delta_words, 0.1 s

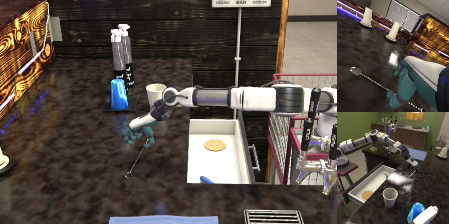R -135 808 1334, -13 98 -12, -98 -10 18, 28, tips 16 14 110, 17 72 108, 6 44 75, -10 40 66. Camera 1006, -1 45 89, 100 3 0

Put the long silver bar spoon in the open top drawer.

R left 1 down 8 near 6 cw 1 close 11t501510497i500495500m500500500r500500501
